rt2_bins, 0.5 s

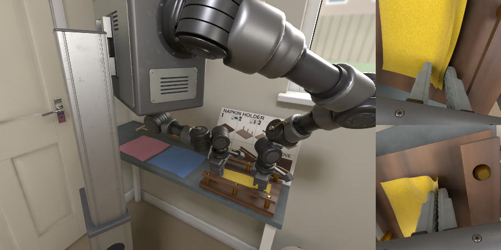R 439 -192 49, 19 8 -98, -89 -42 -20, 3. L 363 -31 48, 19 8 -98, -89 -41 -21, 20. Base. Camera -165 -554 576, 51 77 -37, 84 -54 3

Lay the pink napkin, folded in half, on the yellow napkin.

0 127 128 133 128 128 128 208 127 127 133 129 127 128 208 128 128 128
